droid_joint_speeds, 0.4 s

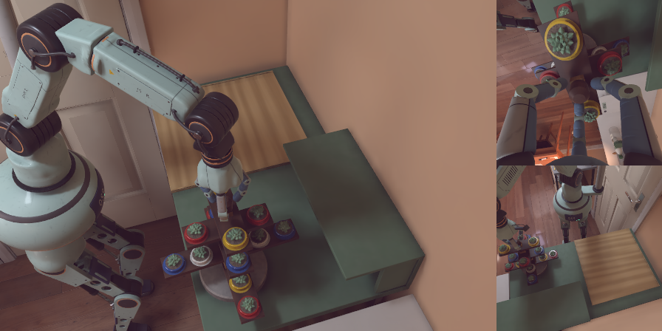R joints 34 24 78 4 72 0, 454 -296 307, 1 0 -100, 82 -57 1, 42, tips 0 -29 147, 25 14 146, -26 15 147. Torso joints 292. Base. Camera 473 -899 1130, 4 65 -76, 99 -11 -4

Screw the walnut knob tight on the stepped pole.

[0.00, 0.00, 0.01, 0.00, -0.01, -1.51, 0.77, 0.000, 0.014, -0.003, -0.014, -0.008, -0.003, 0.015, -0.009, -0.004, 0.000, 0.000, 0.000, 0.000]
